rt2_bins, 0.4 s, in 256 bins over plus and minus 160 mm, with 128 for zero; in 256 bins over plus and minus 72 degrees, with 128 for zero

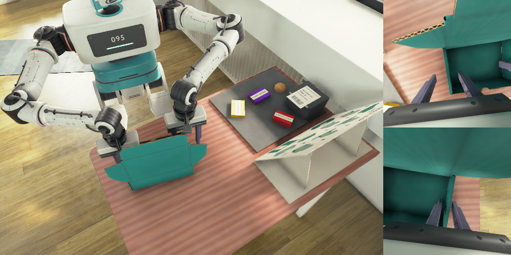R 515 -92 767, 3 0 -100, -5 -100 0, 30. L 525 131 810, 3 -1 -100, -6 -100 0, 70. Base. Camera 1029 -5 1608, -57 18 -80, 33 94 -3

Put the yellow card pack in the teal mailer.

0 128 112 197 127 127 147 188 113 206 160 128 121 117 98 128 128 128
